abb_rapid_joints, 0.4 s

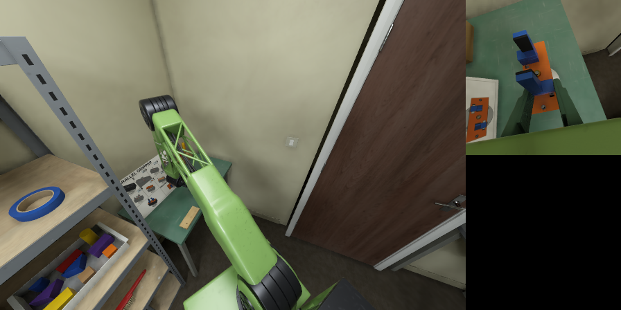R joints -6 60 115 68 -37 -8, 853 -48 111, 36 -52 -78, -82 -57 0, 36. Torso joints 868. Base. Camera 13 148 1002, 66 -43 -61, -54 -84 0
MoveAbsJ [-6.3,60.1,114.6,67.5,-36.8,-7.9], vmax, fine, tool0;
g_MoveTo 35.7;
Set_torso [867.9];
Set_base [0.0,0.0,0.0];

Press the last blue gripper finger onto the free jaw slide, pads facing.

MoveAbsJ [-6.4,60.1,114.6,67.6,-36.9,-7.8], vmax, fine, tool0;
g_MoveTo 50.7;
Set_base [0.0,-0.1,0.0];
